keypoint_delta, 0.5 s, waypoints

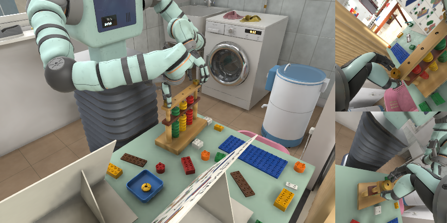R -9 387 649, 0 100 0, -14 0 99, 37, tips 13 14 105, 20 64 106, 5 64 105. L 102 388 805, -1 100 0, -76 -1 65, 37, tips 13 -14 104, 20 -64 105, 6 -64 105. Base. Camera 1320, -1 55 83, 100 3 0

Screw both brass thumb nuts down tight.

R502502500526501506471501493t500499500i500500500m500500500 L497503498487500479520498525t500500500i500500500m500500500 B500500500
